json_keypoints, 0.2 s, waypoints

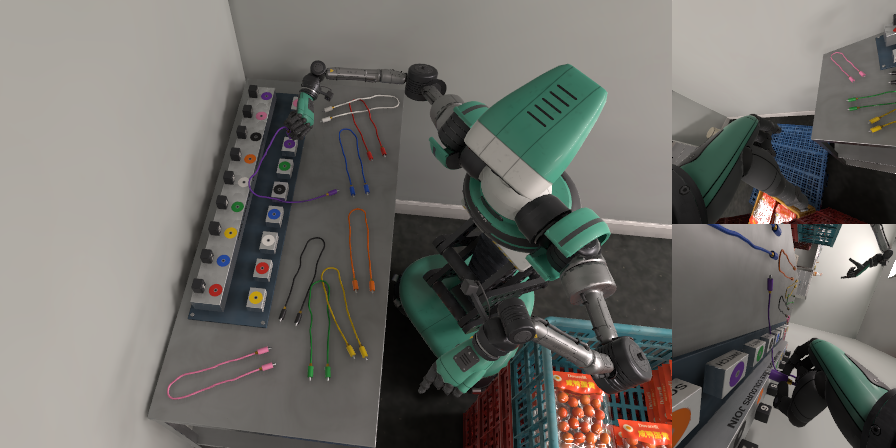R 431 -595 106, 87 -7 -49, 10 99 3, 2, tips 18 34 106, 18 58 108, 6 45 62, -11 43 56, -22 42 51. L 519 310 316, 0 0 -100, -100 0 0, 72, tips 15 12 123, 16 -105 124, 6 -43 74, -10 -40 66, -22 -39 60. Base. Camera 846 467 1412, -25 -45 -86, -86 51 -2
{"right": {"points": [326.5, -586.6, 164.9, 429.7, -606.1, 105.9, 431.8, -584.1, 106.6], "thumb": [17.6, 34.4, 105.8], "index": [18.4, 58.0, 108.1], "middle": [6.2, 45.0, 62.5], "ring": [-10.5, 43.1, 55.8], "little": [-22.1, 41.9, 50.6]}, "left": {"points": [519.0, 310.0, 436.2, 473.0, 309.9, 316.3, 564.8, 309.9, 316.2], "thumb": [15.2, 12.3, 123.0], "index": [15.6, -105.5, 123.8], "middle": [6.1, -43.4, 74.1], "ring": [-10.2, -40.2, 66.4], "little": [-21.6, -39.0, 59.9]}, "base": [0.0, 0.0, 0.000]}

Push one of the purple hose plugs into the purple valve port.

{"right": {"points": [322.4, -592.1, 142.6, 427.3, -615.4, 88.2, 430.1, -595.4, 88.8], "thumb": [18.3, 46.6, 98.9], "index": [21.3, 44.3, 100.0], "middle": [6.2, 44.2, 62.8], "ring": [-10.8, 43.4, 55.6], "little": [-21.4, 41.0, 51.2]}, "left": {"points": [519.1, 310.0, 436.2, 473.2, 309.9, 316.3, 564.9, 310.0, 316.2], "thumb": [15.1, 12.0, 123.1], "index": [15.8, -105.7, 124.2], "middle": [6.1, -43.4, 74.0], "ring": [-10.4, -40.3, 67.0], "little": [-21.3, -39.1, 59.8]}, "base": [0.0, 0.1, 0.000]}
